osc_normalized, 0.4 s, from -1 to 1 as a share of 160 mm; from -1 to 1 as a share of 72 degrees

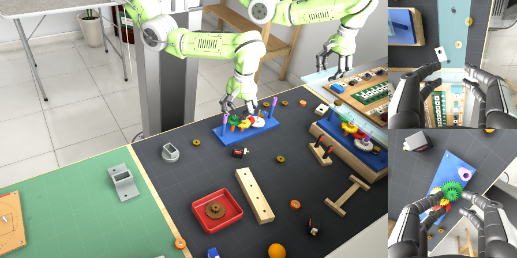R 406 9 81, -6 9 -99, -86 -52 0, 33, tips 18 -23 147, 18 26 146, -18 21 146, -18 -21 146. L 427 396 148, 0 -1 -100, -100 1 0, 38, tips 19 26 146, 18 -27 146, -18 -27 146, -18 27 145. Base. Camera 953 -506 688, -61 39 -69, 49 87 6

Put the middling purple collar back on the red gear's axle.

[0.025, -0.099, 0.228, -0.016, -0.014, -0.082, 0.64, 0.000, 0.012, 0.000, 0.000, -0.010, 0.000, 0.000, -0.006, -0.004, 0.000, 0.007, -0.003, 0.000, 0.000, 0.000, 0.000, 0.000, 0.000, 0.64, 0.000, 0.000, 0.000, 0.000, 0.000, 0.000, 0.000, 0.000, 0.000, 0.000, 0.000, 0.000, 0.000, 0.000, 0.000]
